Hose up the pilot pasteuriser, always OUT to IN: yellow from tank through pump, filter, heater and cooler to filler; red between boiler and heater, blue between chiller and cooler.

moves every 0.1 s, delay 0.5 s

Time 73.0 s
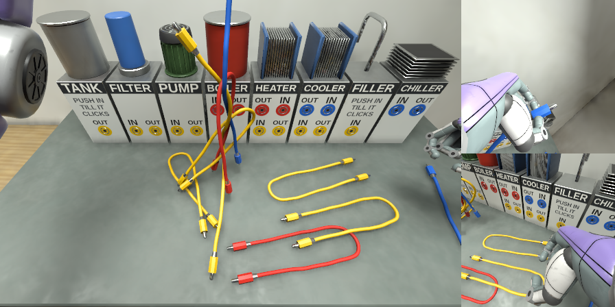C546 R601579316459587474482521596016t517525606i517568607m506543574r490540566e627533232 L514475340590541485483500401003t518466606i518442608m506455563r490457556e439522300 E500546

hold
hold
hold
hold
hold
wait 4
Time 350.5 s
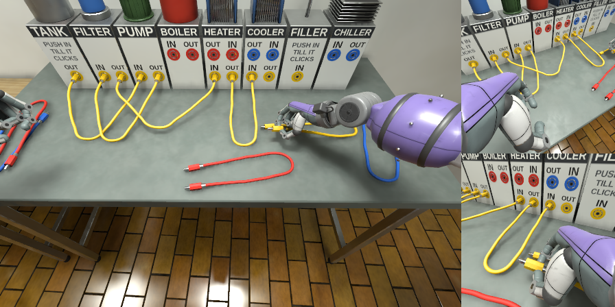C552 R536609358447585492486500599003t517534606i519559609m506545562r490543555e604552276 L400577317542587474483479404016t517475606i517431608m506457574r490460566e385563241 E500552

R501437499500509504500t504524485i506475481
R501438499500509504500t505526483i507474478e504477499
R500438499500510504500e503476499
R500437498500511504500e500476502
R499436498500511504500t504525484e498477503
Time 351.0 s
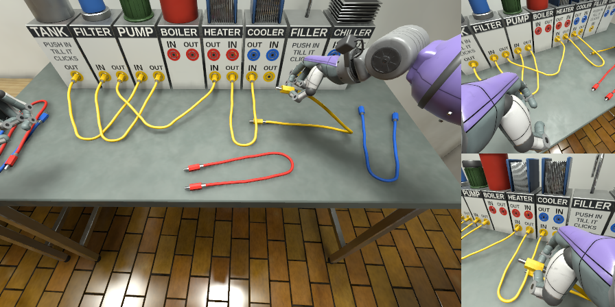C552 R536575358443582499497500600003t517534606i518558609m506545562r490543556e610539274 L400577317542587474483479404016t517475606i517431608m506457574r490460566e385563241 E500552

R498438499501511504500e495477505
R498436499501512504500e493475506
R500438497501513504500e492474506
R507439494501513504500e494474502
R515443489501513503500e498475496
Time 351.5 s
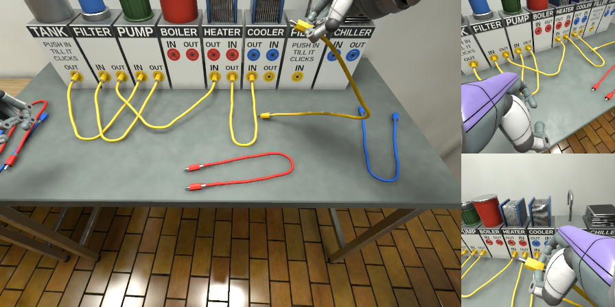C552 R536541358437577510517500599002t518534605i518558609m506545562r490543556e610526274 L400577317542587474483479404016t517475606i517431608m506457574r490460566e385563241 E500552

R530455481502513502500
R542473475501513501500
R545486474500510501500
R540495477500507500500
R531500483500504500500
